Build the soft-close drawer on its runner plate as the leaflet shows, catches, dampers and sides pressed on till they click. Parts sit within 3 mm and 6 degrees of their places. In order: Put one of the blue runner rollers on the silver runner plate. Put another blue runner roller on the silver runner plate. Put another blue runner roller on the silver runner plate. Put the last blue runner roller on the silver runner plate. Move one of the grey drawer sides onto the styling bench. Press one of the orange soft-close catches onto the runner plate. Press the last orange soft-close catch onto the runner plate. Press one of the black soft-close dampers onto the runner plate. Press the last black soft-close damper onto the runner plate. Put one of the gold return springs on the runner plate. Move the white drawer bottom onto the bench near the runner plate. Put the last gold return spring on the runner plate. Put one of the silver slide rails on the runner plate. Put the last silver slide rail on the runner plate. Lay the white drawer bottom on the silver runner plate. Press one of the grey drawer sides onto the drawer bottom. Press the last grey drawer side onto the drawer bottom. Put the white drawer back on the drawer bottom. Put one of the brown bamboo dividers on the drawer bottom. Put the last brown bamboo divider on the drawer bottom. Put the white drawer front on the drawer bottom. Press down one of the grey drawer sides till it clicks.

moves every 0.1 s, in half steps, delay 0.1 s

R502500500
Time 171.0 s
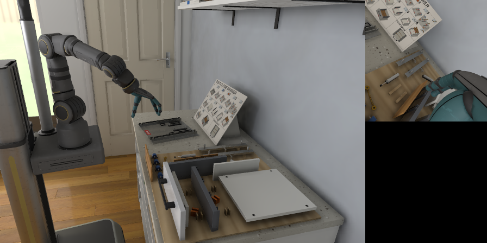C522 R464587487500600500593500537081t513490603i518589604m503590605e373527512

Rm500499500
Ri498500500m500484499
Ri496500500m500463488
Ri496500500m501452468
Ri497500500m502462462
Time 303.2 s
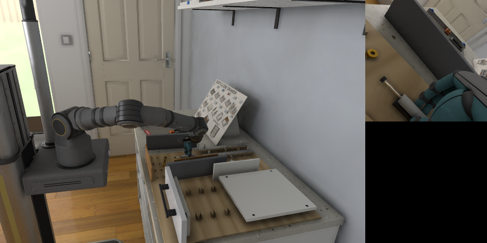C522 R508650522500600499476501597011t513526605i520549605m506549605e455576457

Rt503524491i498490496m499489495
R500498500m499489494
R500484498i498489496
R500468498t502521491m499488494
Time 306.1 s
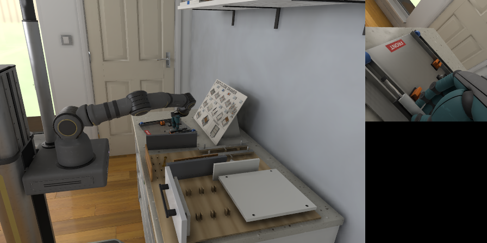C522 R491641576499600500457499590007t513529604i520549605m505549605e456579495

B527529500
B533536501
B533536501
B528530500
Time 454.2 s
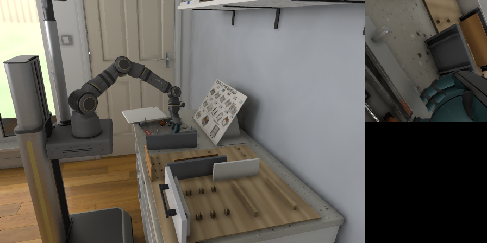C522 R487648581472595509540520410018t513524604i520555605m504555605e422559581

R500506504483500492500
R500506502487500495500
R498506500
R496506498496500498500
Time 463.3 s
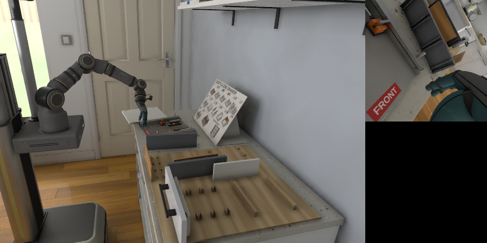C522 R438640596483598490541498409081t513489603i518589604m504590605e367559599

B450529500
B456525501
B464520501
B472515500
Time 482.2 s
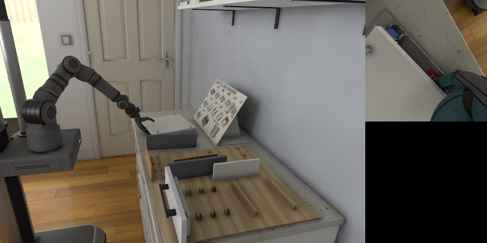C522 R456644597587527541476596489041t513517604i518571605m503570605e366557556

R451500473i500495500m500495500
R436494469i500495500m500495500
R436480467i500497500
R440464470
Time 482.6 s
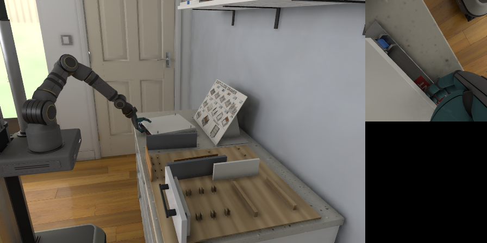C522 R450644594587529540473596488035t513517604i518564605m504564605e363553554

R453452475
R466452482
R481464488
R491480493
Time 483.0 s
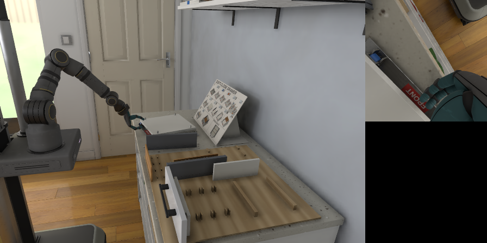C522 R441638590587529540473596487033t513517604i518563605m504562605e355547550

hold
hold
hold
hold
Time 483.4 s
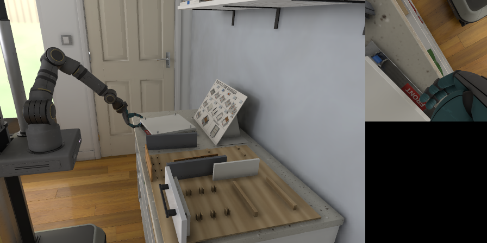C522 R440636589587530540473596487033t513517604i518563605m504562605e352546549

R510496497510510501500
R522492498520522502500
R534486494532536500500
R543482491540546502500
R549480488546554501500
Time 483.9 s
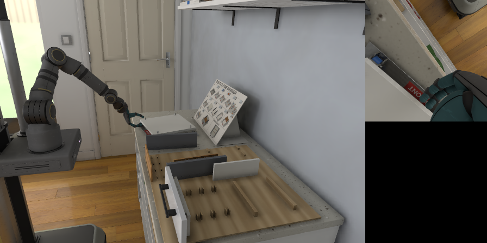C522 R442635589590527535472596497033t513517604i518563605m504562605e354546549

R553478484551560502500
R554478482551562502500
R554476476553562502500
R551476474553562502500e535494486
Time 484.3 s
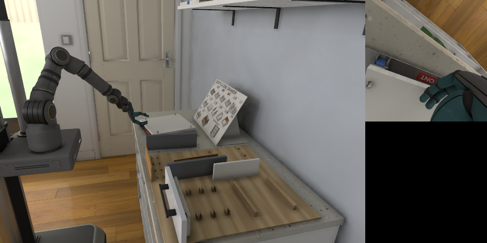C522 R450632586597522512476592530033t513517604i518563605m504562605e358545548

R551476470553562502500e534494484
R549478468553562502500e527498491
R546478465552562500500e525498491
R546478463552562500500
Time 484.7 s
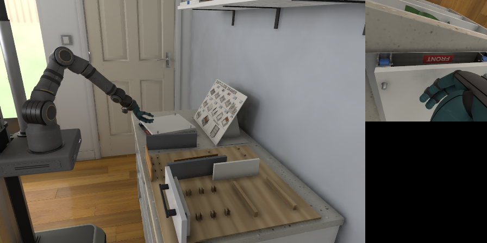C522 R458628581596523486490579560033t513517604i518563605m504562605e364545546

R544478461552562500500
R542480459552562500500
R539482455552562500500
R537480454552564500500
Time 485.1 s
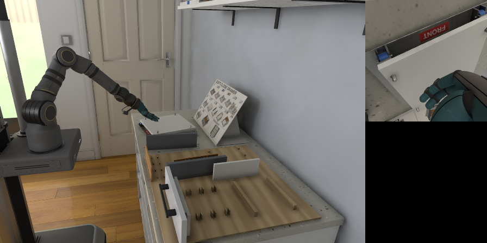C522 R464626575587531462513560579033t513517604i518563605m504562605e367545545

R535482452552564500500
R533482452552564500500
R531482450552562498500
R527484451550562498500
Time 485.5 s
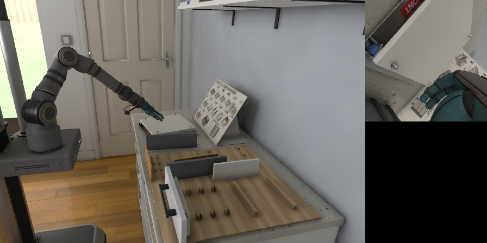C522 R469623567571544445542536583033t513517604i518563605m504562605e370544543

R524484449550564498500
R522484449550564498500
R520486447550564496500
R518486448550564496500
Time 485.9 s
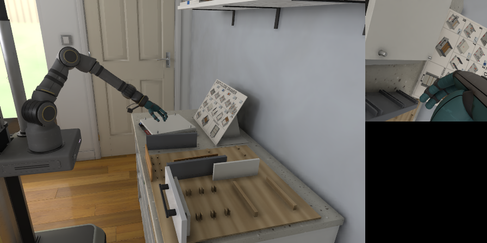C522 R473621560552560438569514571033t513517604i518563605m504562605e373544541

R516488448550566496500
R515486450548566497500
R511486451548566497500
R509486451548566497500
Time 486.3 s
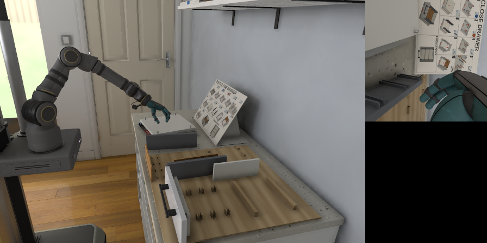C522 R475620552532575442589497545033t513517604i518563605m504562605e375543539

R507486451548566497500
R505486453548566497500
R503488455546566495500
R501488456546568495500
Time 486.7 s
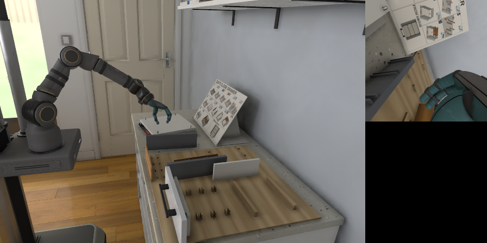C522 R475618545515588455599488509033t513517604i518563605m504562605e377543537

R499486458544568497500
R497486458544568497500
R496484462542566497500
R494486464538562498500
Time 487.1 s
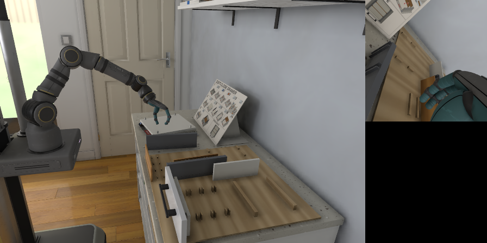C522 R475617539504597474595488470033t513517604i518563605m504562605e379542534

R493486471534556498500
R493488475528548499500
R494490481524538499500
R497492488516524500500
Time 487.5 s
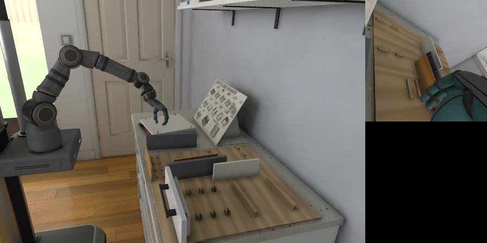C522 R473615535500600493581496441033t513517604i518563605m504562605e380541532

hold
hold
R502500498500502500500
hold
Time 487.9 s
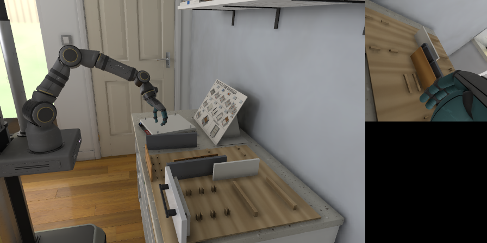C522 R473614534500600500574500433033t513517604i518563605m504562605e380541531

hold
hold
B506507501
B516518502
B526530502
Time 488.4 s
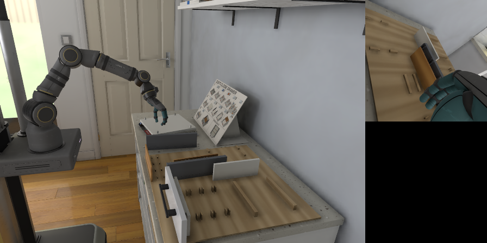C522 R474614535500600500574500432033t513517604i518563605m504562605e381541532

R503502506 B533538503
B535541503
B533539503
B527531503
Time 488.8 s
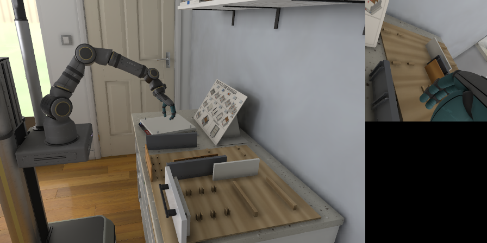C522 R483614556500600500574500433033t513517604i518563605m504562605e389541549

R500498496 B517520502
hold
hold
hold
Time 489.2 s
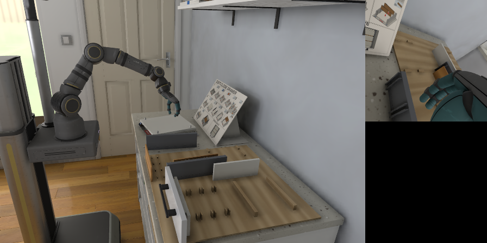C522 R487614564500600499575500433033t513517604i518563605m504562605e394541560

hold
hold
hold
R499514488500512500500i500499500m500499500
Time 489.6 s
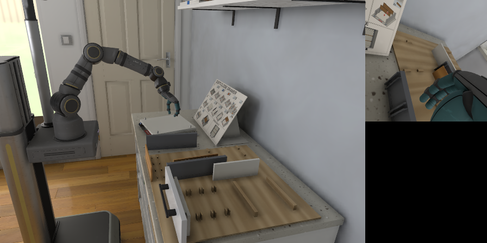C522 R487614564500600500575500433033t513517604i518563605m504562605e394541560

R497530476500524500500t500502500
R496544466500540500500t501511498i500493499m500496499
R496550460500552500500t500500501i500499500m500500501
R495554458500562500500t501510498i500493499m500496499
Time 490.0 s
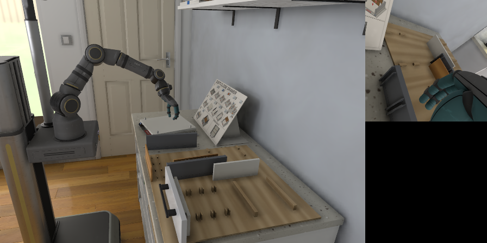C522 R487618561500600500565500424026t513521604i518559605m504560605e396542561

R493554458500564500500t499497501i500501501m500500501
R494552460500562500500
R494548462500556500500
R496544466500546500500i500501500
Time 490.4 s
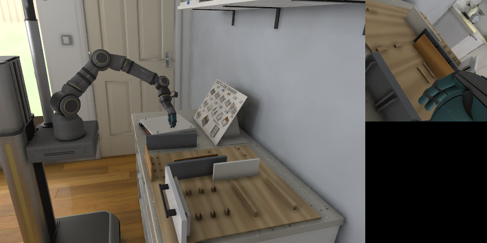C522 R486627555500600500537500407026t513521604i518559605m504560606e401549565

R497540470500536500500t500499500
R498528478500524500500
hold
hold
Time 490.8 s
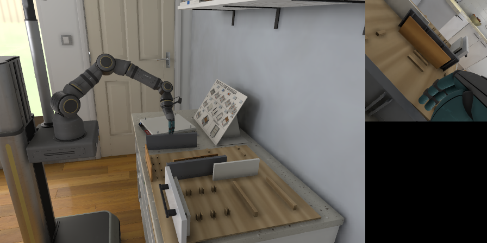C522 R485632551500600500518500402028t512519604i518559605m504560606e406554567

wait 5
R500500500
hold
hold
R506524499
R512544497
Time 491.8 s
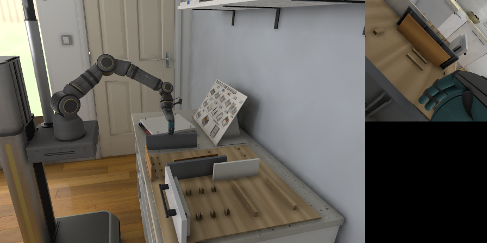C522 R485633550500600500517500401028t512519604i518559605m504560606e406555567

R512558497
R510554497
R504538498
hold
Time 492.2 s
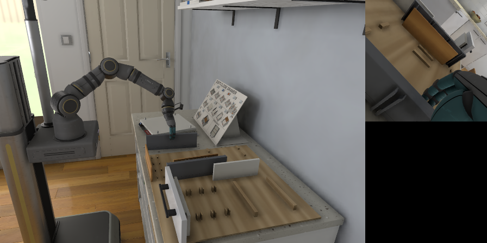C522 R487641550500600500517500401028t512519604i518559605m504560606e409559568

hold
hold
hold
Rt500503500i500497500m500496500
Rt500505500i500495500m500494500
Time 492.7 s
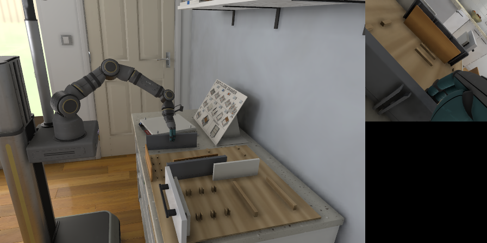C522 R487643550500600500517500401028t512519604i518559605m504560606e410560568

Ri500495500
Rt500504500i500495500m500494499
Rt500504500i500495500m500494499
Ri500495500m500494500
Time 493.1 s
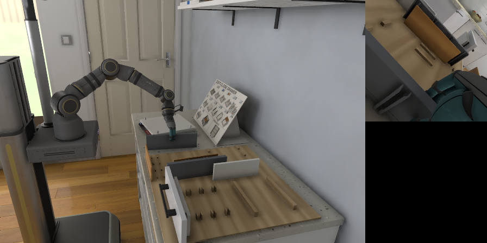C522 R487643550500600500517500401017t513524604i518554605m504554605e410560568

Rt500504500i500494500m500501500
Rt500503499i500498499m500499499
Rt501510497i500494498m500497498
Rt502516494i499490495m500493497
R500498500t502516494i499489495
R500484500t501516494i499488495m500493497
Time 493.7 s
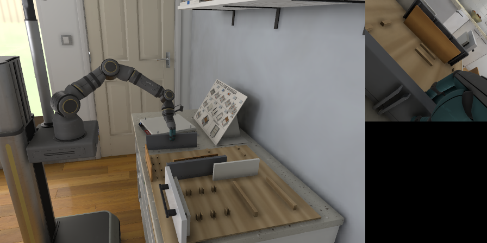C522 R487643550500600500517500401011t513527604i518551605m503551605e410560568

R500466500
R502446498
R500436498m501494498
R500446498
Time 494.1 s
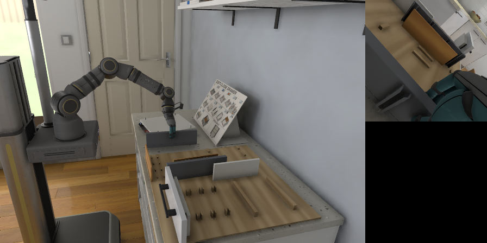C522 R487638550500600500517500401011t513527604i518551605m503551605e409559568

R500464498
hold
hold
hold
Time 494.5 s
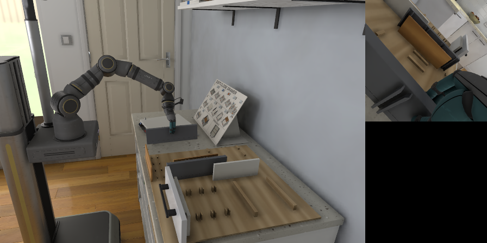C522 R487633550500600500517500401011t513527604i518551605m504551605e407556567

hold
R509492523500494500500
R516486553500488500500
R526478586500478502500
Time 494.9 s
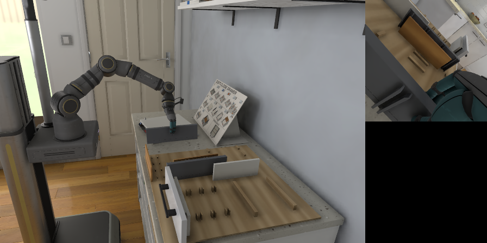C522 R487632552500600500518500402011t513527604i518551605m504551605e407556567

R532472607500472504500
R535470615500468504500
R535472613502468504500
R529476595502474504500
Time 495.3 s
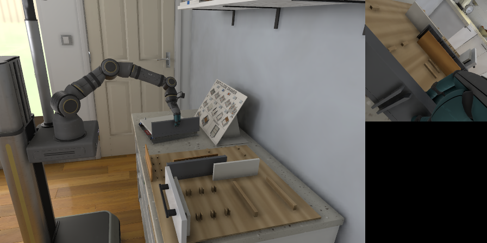C522 R492629567498600499532500405011t513527604i518551605m504551605e409560569

R523480578502480502500
R516486549
hold
R503494510
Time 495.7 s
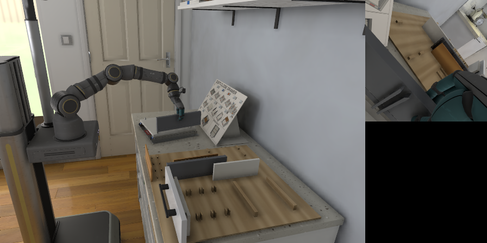C522 R496626579497600500542501409011t513527604i518551605m504551605e412567571

hold
Ri499489497m500493497
hold
R498498498
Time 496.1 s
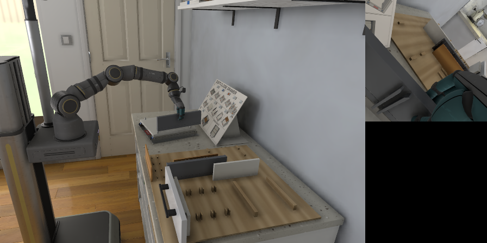C522 R496626580497600500542501409011t513527604i517551605m504551605e413568571

R489500505500498502500
R477502515
R472506519
R474508517498498502500
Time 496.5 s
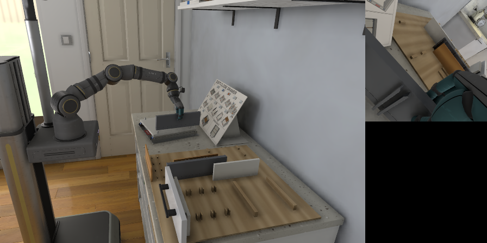C522 R494626582496600500543502410011t513527604i517551606m504551605e412567571

R481506510
hold
hold
hold
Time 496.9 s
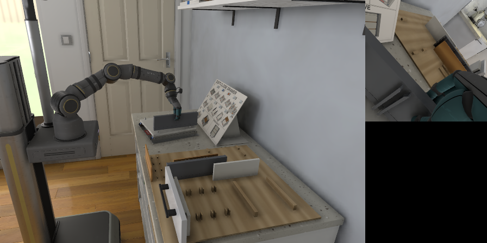C522 R491628583495600499543501410011t513527604i517551606m504551605e409566573

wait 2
R500498500500498498500
hold
R500496500500498496500
hold
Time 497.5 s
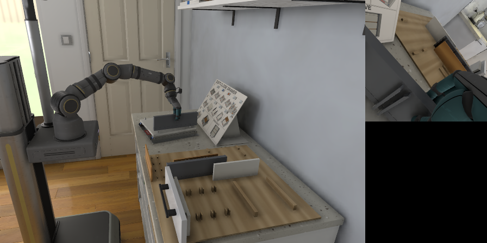C522 R491628584496600499544501410011t513527604i517551606m504551605e409566573

R500496498502498496500
hold
R500498498500498496500
R500496498
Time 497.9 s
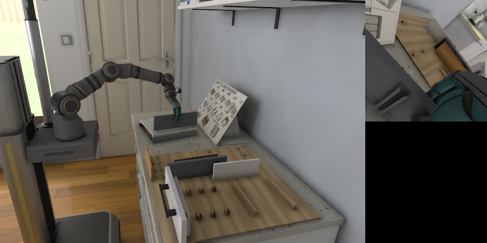C522 R491628584498600499545500411011t513527604i517551606m504551605e408565573

hold
R500496498500500498500
hold
hold
hold
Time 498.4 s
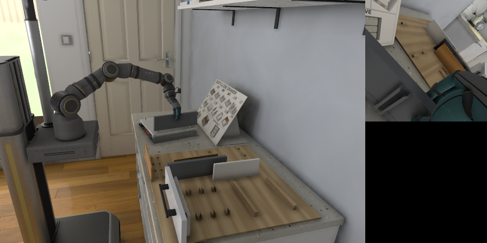C522 R491628584499600499545499411011t513527604i517551606m504551605e407564574

hold
R498498498502498498500
hold
R498500498
R500500498502500498500
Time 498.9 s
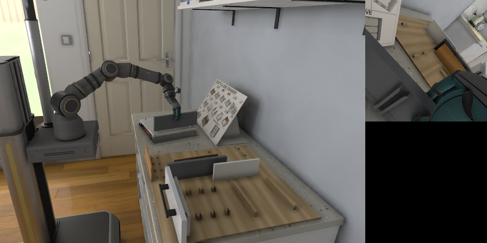C522 R491628584500600499546499411011t513527604i517551606m504551605e407563574

hold
R500500498
R500502498
hold
